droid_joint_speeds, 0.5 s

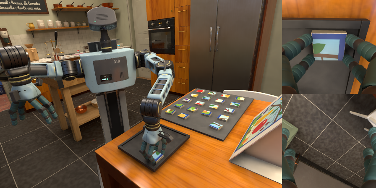R joints 122 69 -105 98 -76 103 145, 451 -362 261, 0 0 -100, 43 91 0, 112, tips 19 -66 131, 19 66 131, -19 66 131, -19 -66 131. L joints 85 5 -101 50 -86 78 -20, 576 42 35, -1 0 -100, 42 -91 0, 45, tips 19 30 131, 19 -31 131, -19 -31 131, -19 30 131. Torso joints 638. Base. Camera 1089 -172 526, -88 31 -36, 36 93 -9

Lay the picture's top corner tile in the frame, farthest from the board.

[0.00, 0.00, 0.00, 0.00, 0.00, 0.00, 0.00, 0.00, 0.000, 0.000, 0.000, 0.000, 0.000, 0.000, 0.000, 0.000, 0.000, 0.000, 0.000, 0.000, 0.00, 0.22, 0.07, 0.31, -0.03, -0.25, 0.08, 0.51, 0.000, 0.016, 0.001, 0.000, -0.022, 0.002, 0.000, -0.022, 0.002, 0.000, 0.024, 0.003, 0.000, 0.000, 0.000, 0.000]
